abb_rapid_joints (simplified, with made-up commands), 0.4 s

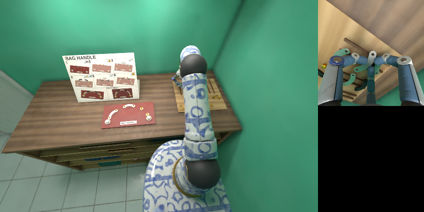R joints 1 56 -14 67 14 59 -19, 644 -82 31, 0 0 -100, 100 6 0, 17, tips 0 -17 133, 14 8 133, -14 8 132. Torso joints 518. Base. Head -6 56. Camera 11 144 711, 56 -6 -82, -10 -99 0
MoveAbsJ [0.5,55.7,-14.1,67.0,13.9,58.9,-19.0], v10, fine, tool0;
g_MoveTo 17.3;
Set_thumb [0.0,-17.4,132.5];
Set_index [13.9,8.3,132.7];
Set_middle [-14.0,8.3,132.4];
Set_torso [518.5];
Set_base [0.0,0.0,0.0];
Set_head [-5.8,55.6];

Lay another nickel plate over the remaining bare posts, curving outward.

MoveAbsJ [0.4,54.9,-14.2,66.8,13.7,60.0,-18.8], v30, fine, tool0;
g_MoveTo 2.3;
Set_thumb [0.0,-15.4,131.3];
Set_index [11.9,6.3,130.7];
Set_middle [-12.3,6.6,131.4];
